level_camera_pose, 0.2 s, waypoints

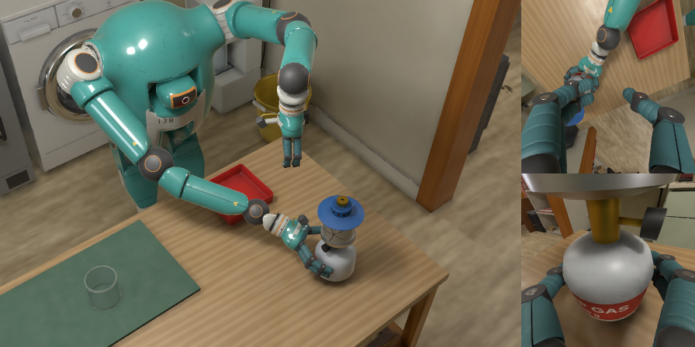R 233 1406 1079, 88 27 -38, -40 0 -92, 101, tips 0 -59 146, 12 58 147, -12 59 147. L 101 1138 1182, 1 100 0, -13 0 99, 39, tips 0 29 145, 12 -27 146, -12 -27 146. Base. Camera 1469, 2 71 70, 100 -3 0
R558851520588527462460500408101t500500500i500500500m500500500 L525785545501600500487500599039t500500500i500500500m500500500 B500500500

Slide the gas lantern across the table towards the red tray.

R558851520589526462461499408086t500534498i500473500m500472500 L525784546501600500487500599040i500499500
